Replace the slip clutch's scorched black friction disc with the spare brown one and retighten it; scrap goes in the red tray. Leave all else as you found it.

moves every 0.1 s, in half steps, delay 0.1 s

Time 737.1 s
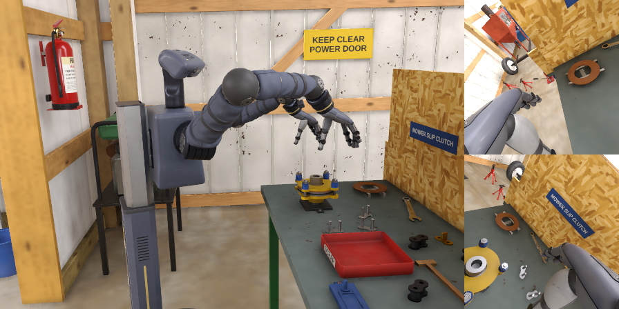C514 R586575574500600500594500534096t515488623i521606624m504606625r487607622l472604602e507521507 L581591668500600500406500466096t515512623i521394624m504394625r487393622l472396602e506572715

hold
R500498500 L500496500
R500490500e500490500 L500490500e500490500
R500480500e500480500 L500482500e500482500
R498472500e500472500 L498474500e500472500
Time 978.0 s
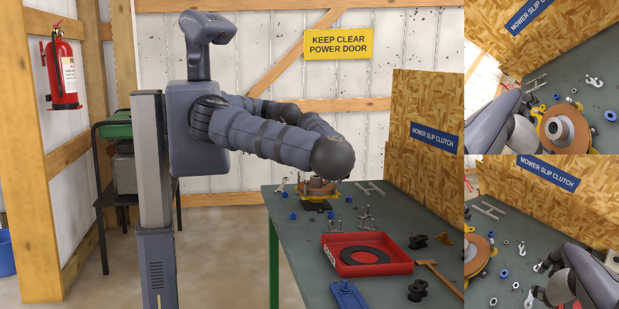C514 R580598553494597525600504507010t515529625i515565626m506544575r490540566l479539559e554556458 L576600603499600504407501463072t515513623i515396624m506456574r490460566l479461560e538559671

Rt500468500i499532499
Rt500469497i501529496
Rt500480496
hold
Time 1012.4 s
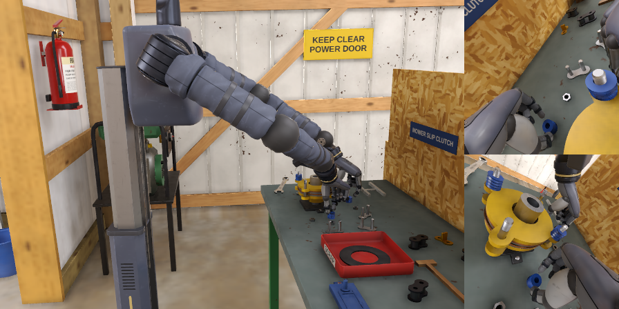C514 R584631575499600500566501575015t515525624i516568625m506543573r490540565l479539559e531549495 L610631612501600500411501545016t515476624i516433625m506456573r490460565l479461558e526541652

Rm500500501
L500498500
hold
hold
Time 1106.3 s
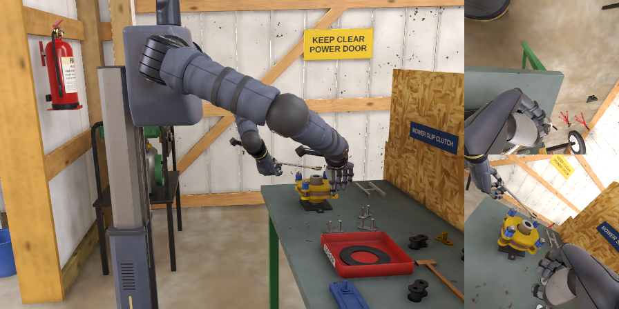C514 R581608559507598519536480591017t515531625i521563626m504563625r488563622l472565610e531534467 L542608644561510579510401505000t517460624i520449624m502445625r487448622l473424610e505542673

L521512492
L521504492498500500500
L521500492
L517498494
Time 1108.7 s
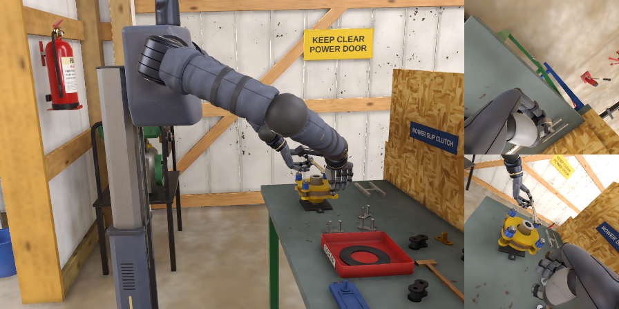C514 R581608559507598519535479591017t515531625i521563626m504563625r488563622l472565610e531534467 L583611664599512500512401495000t517459624i520449624m502445626r487448623l473424610e493523687

L566500503498534500500
L557500498498528500500
L544500497498520500500
L530500496500512500500
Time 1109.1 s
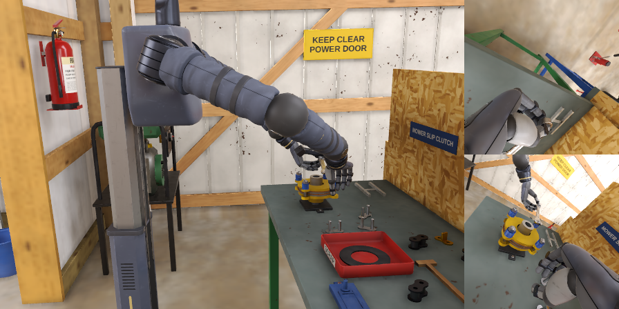C514 R581608559507598519535480591017t515531625i521563626m504563625r488563622l472565610e531534467 L594612664596512475511401493000t517459623i520449624m502445626r487448623l473424610e497525685

hold
hold
hold
L525500495498508500500
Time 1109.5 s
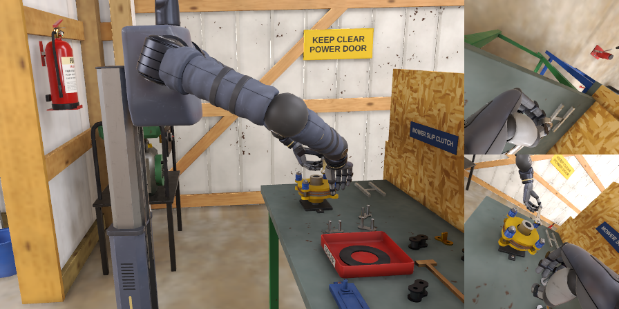C514 R581608559507598519535480591017t515531625i521563626m504563625r488563622l472565610e531534467 L596612664595512471510401492000t517459623i520449624m502445626r487448623l473424610e498526685

L539500492498516500500
L550500487498522502500
L560500483500528502500
L563500481500530500500
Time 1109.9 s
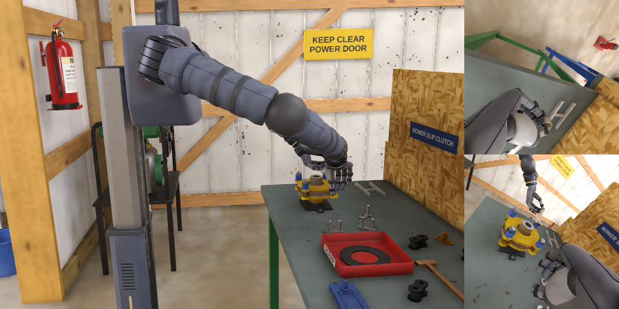C514 R581608559507598519535480591017t515531625i521563626m504563625r488563622l472565610e531534467 L602612662590512459509401491000t517459623i520449624m502445626r487448623l473424610e500528682

L559500478498530500500
L550500477498524500500
L541500479500518500500
L527498484500510500500
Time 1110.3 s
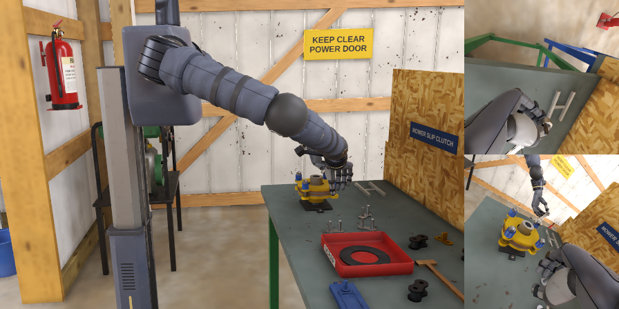C514 R581608559507598519535480591017t515531625i521563626m504563625r488563622l472565610e531534467 L609612659581512443507401490000t517459623i520449624m502445626r487448623l473424610e508534675

hold
L516498488
hold
hold
L519500486498504500500
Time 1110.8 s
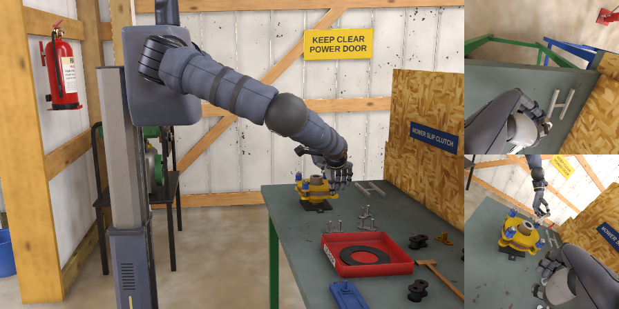C514 R581608559507598519535480591017t515531625i521563626m504563625r488563622l472565610e531534467 L611612659579512440507401489000t517459623i520449624m502445626r487448623l473424610e510535673

L523498483498506500500
L525498483498508502500
L527498482500508502500
L527500480500508500500
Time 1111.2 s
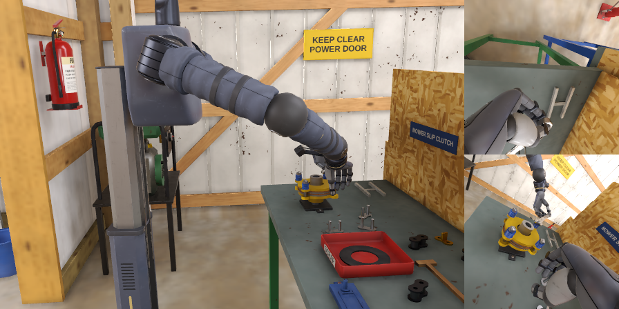C514 R581608559507598519535480591017t515531625i521563626m504563625r488563622l472565610e531534467 L612612658576512436507401490000t517459623i520449624m502445626r487448623l473424610e512536671

L527500480500508500500
L527500480498508500500
L527498480498508500500
L525500481500508500500
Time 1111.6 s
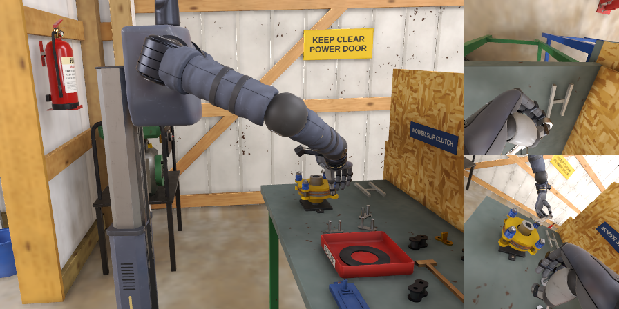C514 R581608559507598519535480591017t515531625i521563626m504563625r488563622l472565610e531534467 L614612656573512433506401489000t517459623i520449624m502445626r487448623l473424610e516538667

L525498481500506500500
hold
L517498484
hold
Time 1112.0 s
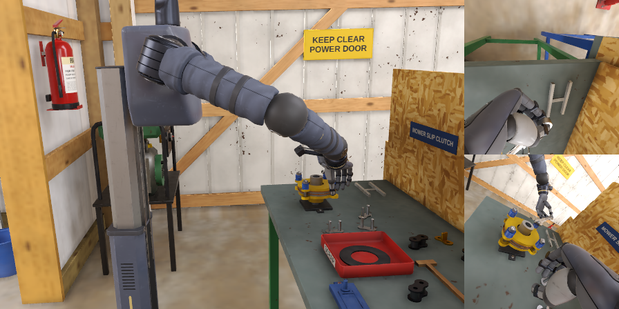C514 R581608559507598519535480591017t515531625i521563626m504563625r488563622l472565610e531534467 L616612655570512430505401489000t517459623i520448624m502445626r487448623l473424610e519539663

hold
L508498490498496502500
L499498496498490502500
L498498500500490500500
L497500507500492500500
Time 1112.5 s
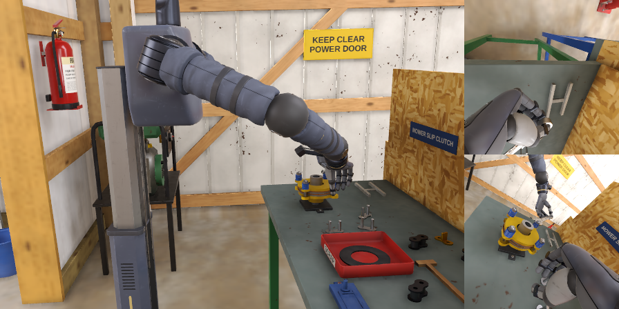C514 R581608559507598519536480591017t515531625i521563626m504563625r488563622l472565610e531534467 L615612656573512433506401489000t516459623i520449624m502445626r487448623l473424610e517538666

L504498520
L511494532500496500500
R502500502 L516484538
R503500505 L515476534
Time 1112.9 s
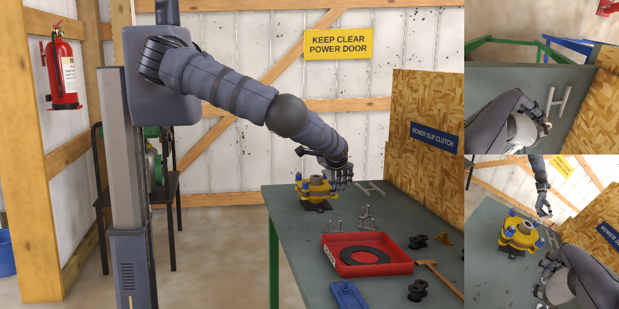C514 R581608558507598519536479591017t515531625i521563626m504563625r488563622l472565610e531534467 L616611659575512435506401489000t516460623i520449624m502445626r487448623l473424610e516538667

R501500506 L507484515
hold
L499496494498500502500
R499500494 L500496492
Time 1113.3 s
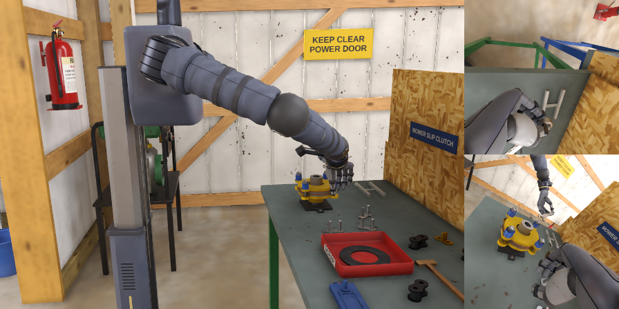C514 R582608559507598519535480591017t515531625i521563626m504563625r488563622l472565610e531534467 L617608663575512435506401489000t517459623i520449624m502445626r487448622l473424610e517536667

hold
R500500500
hold
hold
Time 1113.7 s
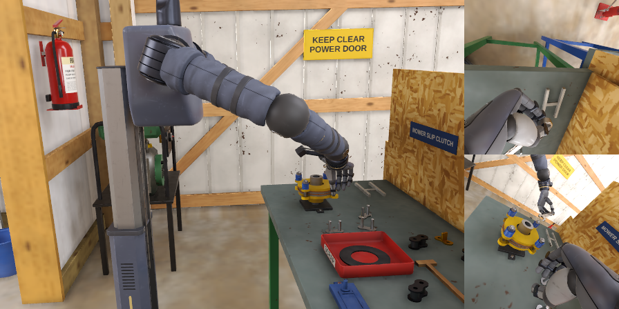C514 R582608559507598519535480591017t515531625i521563626m504563625r488563622l472565610e531534467 L618608662575512435507401489000t517459623i520449624m502445626r487448622l473424610e517536667

hold
hold
hold
L498498498
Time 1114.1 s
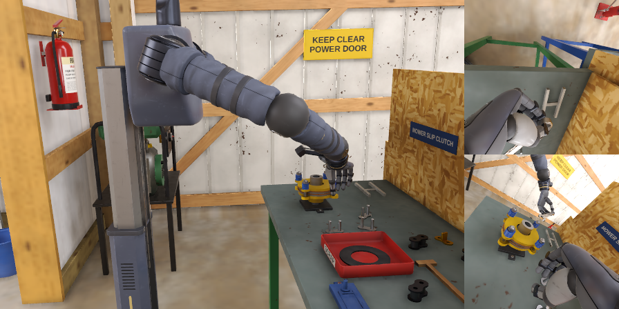C514 R581608559507598519535480591017t515531625i521563626m504563625r488563622l472565610e531534467 L617608662575512435507401489000t517459623i520449624m502445625r487448622l473424610e517536667

R500500500
hold
hold
hold
L487494495498492498500
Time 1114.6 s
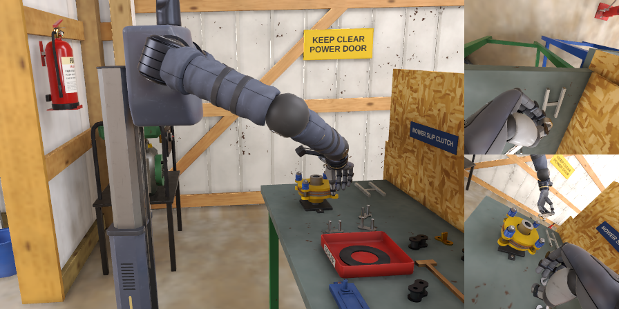C514 R582608559507598519536480591017t515531625i521563626m504563625r488563622l472565610e531534467 L617608662575512435507401490000t517459623i520449624m502445626r487448622l473424610e517536667

L472490492496482499500
L452492487496474499500
L441494482498468500500
L434496477500466500500
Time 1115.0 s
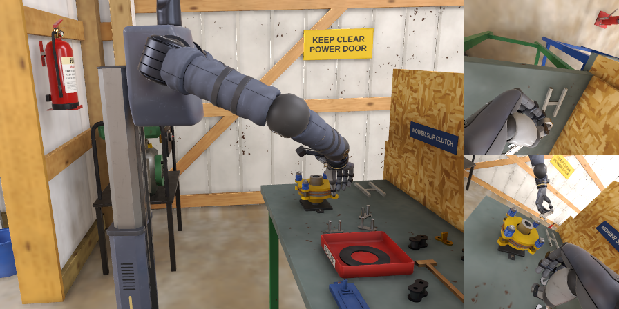C514 R582608559507598519536480591017t515531625i521563626m504563625r488563622l472565610e531534467 L612607661583510445507401492000t517459623i520449624m502445625r487448622l473424610e508531677

L434496475500464500500
L434498477498464500500
L435496483498464500500e487464515
L430498490500464500500e481478514
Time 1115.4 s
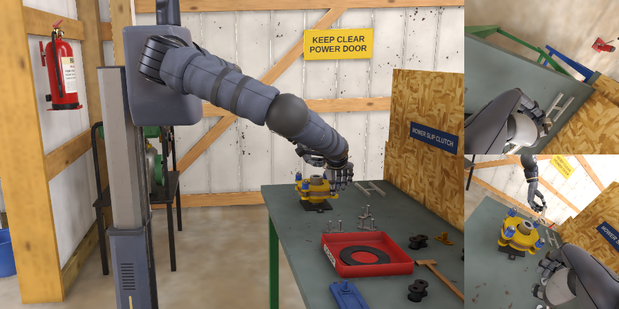C514 R581608559507598519536480591017t515531625i521563626m504563625r488563622l472565610e531534467 L598606657595510469509401494000t517459623i520449624m502445625r487448622l473424610e501520684

L428500497500464500500
L431498500500464500500
L433498504500464500500
L434498506500464500500
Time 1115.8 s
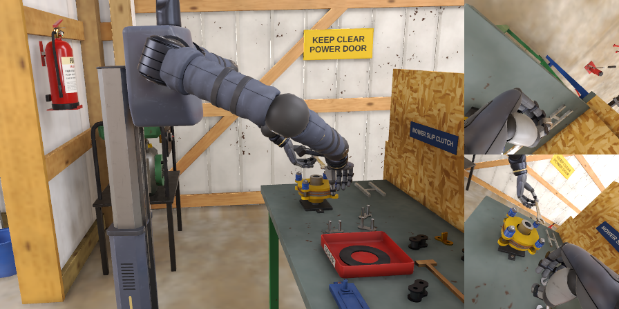C514 R581608559507598519535480591017t515531625i521563626m504563625r488563622l472565610e531534467 L583606658599511496511401496000t517459623i520449624m502445625r487448622l473424610e497517687

L435498510500464500500
L437498511500464500500
L439502511498466500500
L451510508498472498500
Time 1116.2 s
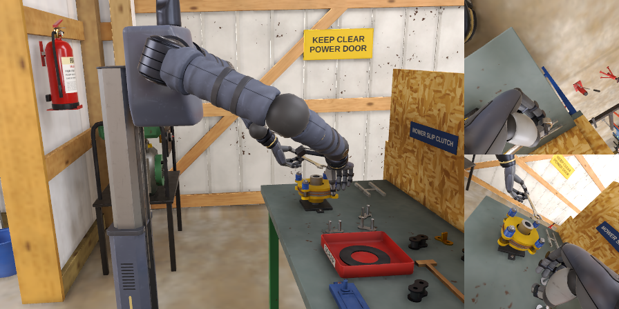C514 R582608559507598519535480591017t515531625i521563626m504563625r488563622l472565610e531534467 L568606660597511524512401499000t517459623i520449624m502445625r487448622l473424610e493519688

L467516507500480498500
L484510503500490500500
hold
hold
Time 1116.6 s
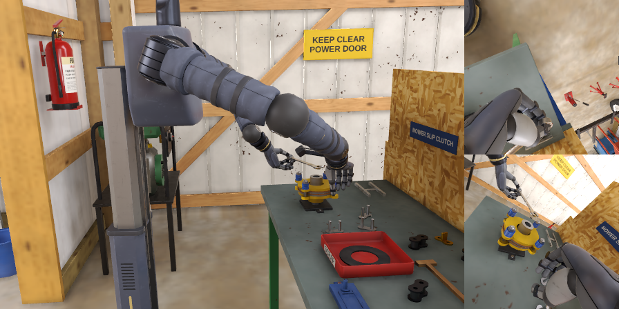C514 R582608559507598519536480591017t515531625i521563626m504563625r488563622l472565610e531534467 L560608663592511538512401501000t517459623i520449624m502445626r487448622l473424610e493521688

L500500498500500498500
hold
hold
hold
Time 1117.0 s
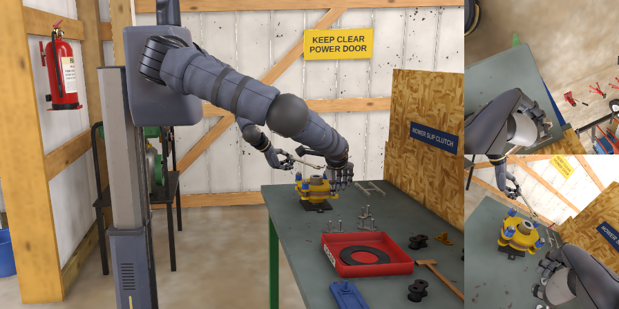C514 R582608559507598519536480591017t515531625i521563626m504563625r488563622l472565610e531534467 L560608662592511538511401501000t517459623i520449624m502445626r487448622l473424610e493521688

hold
L500500502
hold
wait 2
L504510491500498500500
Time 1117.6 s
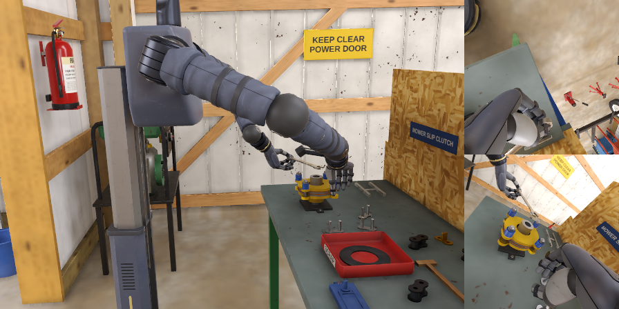C514 R582608559507598519536480591017t515531625i521563626m504563625r488563622l472565610e531534467 L560608663592511538511401501000t517459623i520449624m502445625r487448622l473424610e493521688

L507518484500496502500
L510514481500496502500
L515504483
L515500483e522504487
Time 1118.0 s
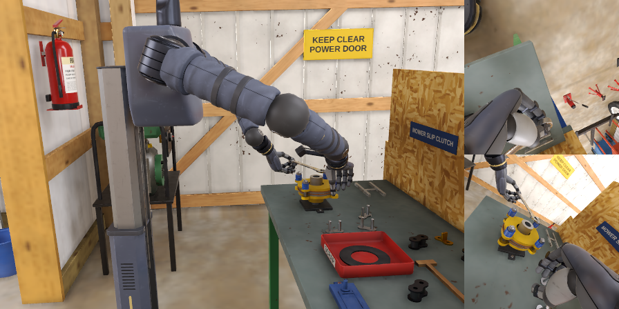C514 R582608559507598519536480591017t515531625i521563626m504563625r488563622l472565610e531534467 L562611660591511540512401500000t517459623i520449624m502445626r487448622l473424610e497524685

L515498483
hold
hold
hold
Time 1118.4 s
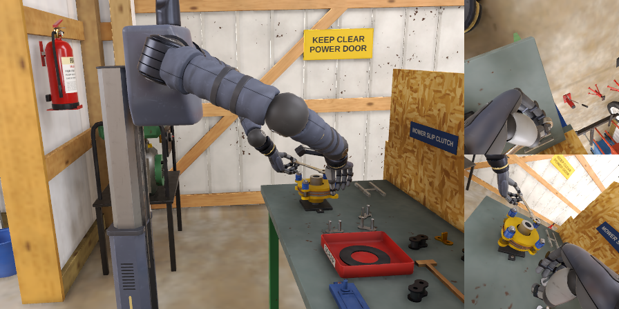C514 R581608559507598519535480591017t515531625i521563626m504563625r488563622l472565610e531534467 L564611659590511541512401500000t517459624i520449624m502445625r487448622l473424610e500525683

L504498489
hold
L511498494498508498500
L518498498498512498500
L518496500498510500500
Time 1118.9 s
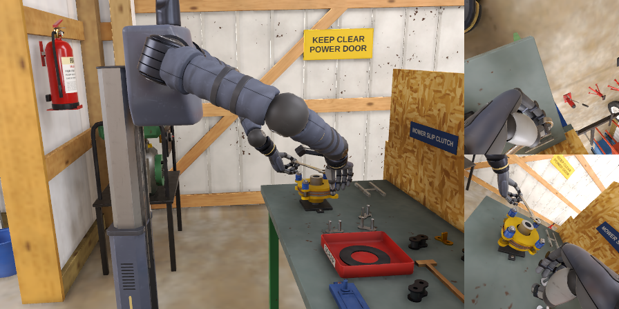C514 R581608559507598519535480591017t515531625i521563626m504563625r488563622l472565610e531534467 L564612659591511539512401500000t518459623i520449624m502445625r487448622l473424610e500525684

L509498504500506500500
L496500499500500500500
L484500493498492500500
L481498488498486500500
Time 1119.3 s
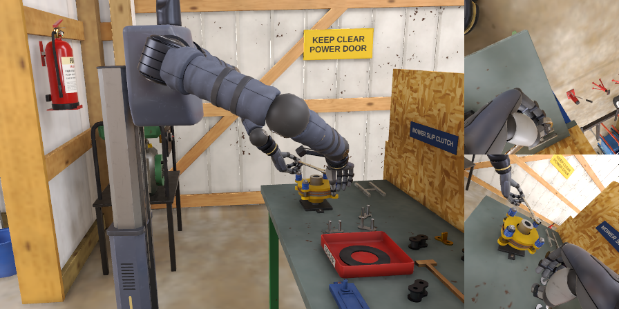C514 R582608559507598519536480591017t515531625i521563626m504563625r488563622l472565610e531534467 L567611659593511535512401499000t517459623i520449624m502445626r487448622l473424610e500524684

R500500500 L481498488500486500500
L481500488500486500500
L479500486500488500500
L484500491498496500500
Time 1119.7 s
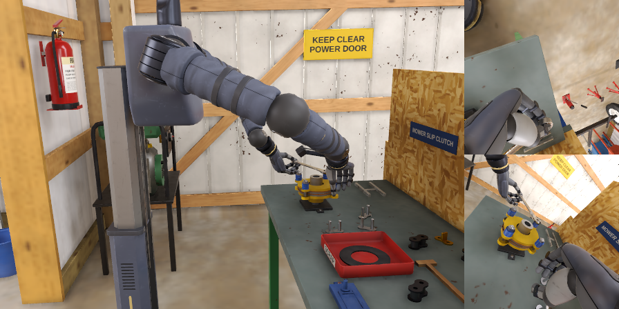C514 R582608559507598519536480591017t515531625i521563626m504563625r488563622l472565610e531534467 L564611657589511545512401501000t517459624i520449624m502445625r487448622l473424610e502526682

L491498496498504500500
R493496495 L498498500500510498500
L503498505500512500500
hold
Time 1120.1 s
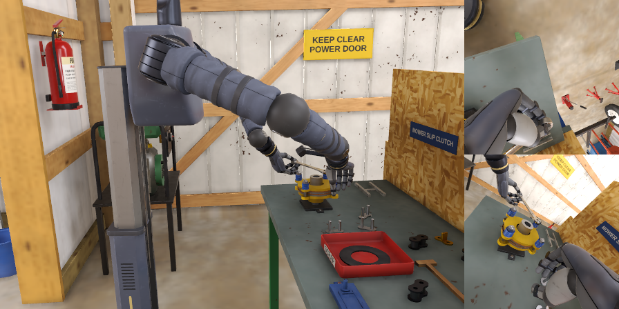C514 R582608559507598519535480591017t515531625i521563626m504563625r488563622l472565610e531534467 L564611657589511544512401501000t517459624i520449624m502445626r487448622l473424610e501526683

L500500502498502500500
hold
hold
L507498505500508500500
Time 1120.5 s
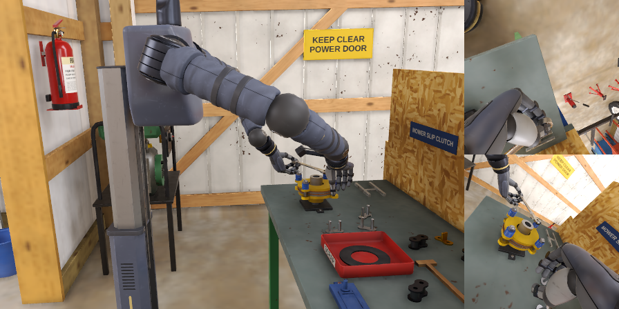C514 R582608559507598519535480591017t515531625i521563626m504563625r488563622l472565610e531534467 L565611658591511541512401501000t517459624i520449624m502445626r487448622l473424610e500525683

L517498511500514500500
L521500514498516498500
L519500512498514498500
L511498506500508500500
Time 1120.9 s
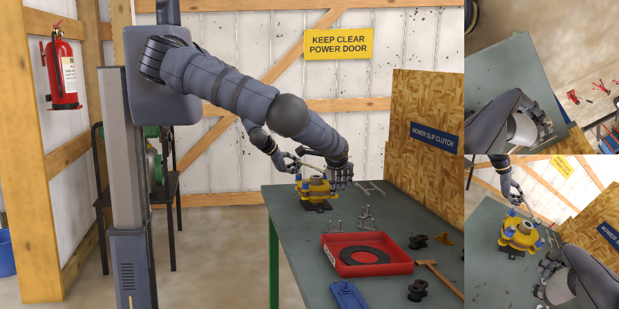C514 R581608559507598519535480591017t515531625i521563626m504563625r488563622l472565610e531534467 L568611659594511533512401500000t517459623i520449624m502445626r487448623l473424610e499523685

R500500500
hold
hold
L507500503
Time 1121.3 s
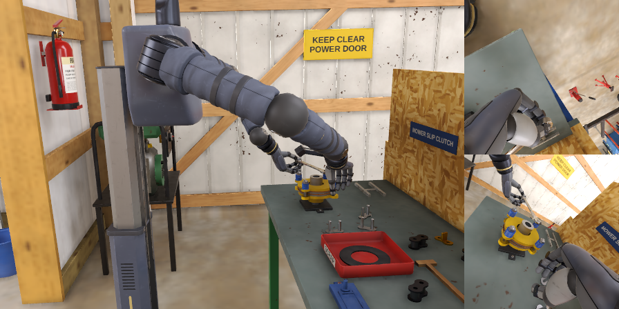C514 R581608559507598519535480591017t515531625i521563626m504563625r488563622l472565610e531534467 L568611660595511530512401499000t517459623i520449624m502445626r487448623l473424610e498523685

L509500504498504500500
L513498505498506500500
L516498507500506500500
L518500508500508500500
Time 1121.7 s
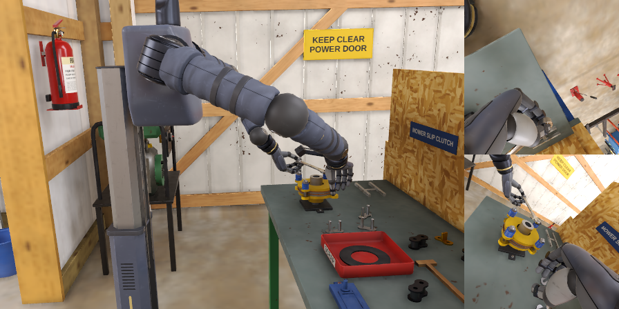C514 R581608559507598519535479591017t515531625i521563626m504563625r488563622l472565610e531534467 L569611660595512528512401499000t517459623i520449624m502445626r487448623l473424610e498522685

L522500510500508500500
L525500511500508500500
L527500511498508500500
L529500510498508500500
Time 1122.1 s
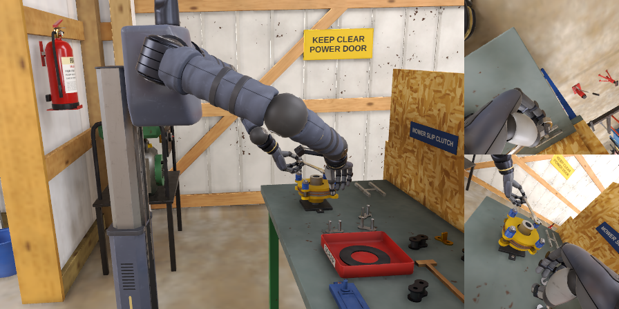C514 R581608559507598519535479591017t515531625i521563626m504563625r488563622l472565610e531534467 L570611660597511523512401498000t517459623i520449624m502444626r487448623l473424610e497522686

L502502502500500500500
L498500498
L504500501
hold
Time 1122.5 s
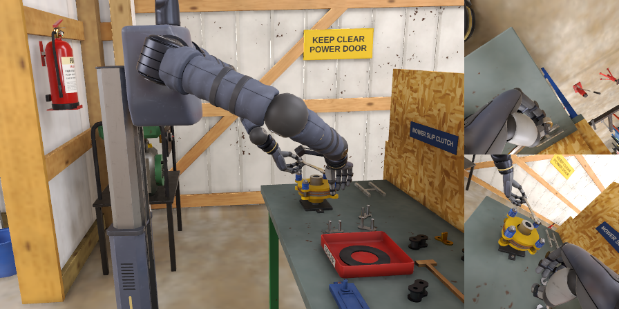C514 R581608559507598519536480591017t515531625i521563626m504563625r488563622l472565610e531534467 L570612660597511522512401498000t518459623i520449624m502444626r487448623l473424610e496522686

L504498501
hold
L507500503
L513500503500500500500
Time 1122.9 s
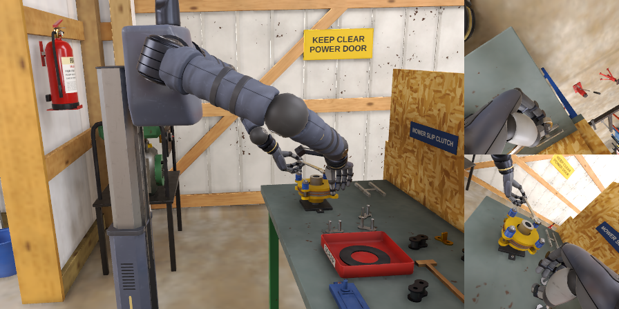C514 R581608559507598519536479591017t515531625i521563626m504563625r488563622l472565610e531534467 L570611660597511522512401498000t517459623i520449624m502444626r487448623l473424610e496522686

L517500505500498498500
hold
hold
hold
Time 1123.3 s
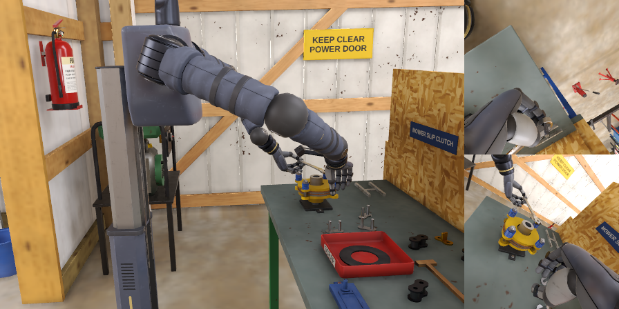C514 R581608559507598519535479591017t515531625i521563626m504563625r488563622l472565610e531534467 L571612661597510523511401498000t517459623i520449624m502444626r487448623l473424610e497522686

L506500499500494500500
L497498496500490500500
L494500499500490500500
L489498504500492500500
